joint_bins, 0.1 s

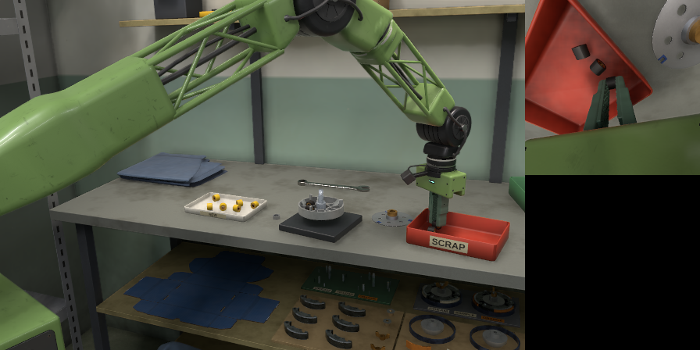R joints 13 63 69 0 48 9, 1041 -232 14, -1 0 -100, 37 93 0, 13. Torso joints 725. Base. Camera -60 -734 511, 69 66 -30, 68 -73 -4

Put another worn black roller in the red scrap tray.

128 128 128 128 128 128 0 128 128 128 128
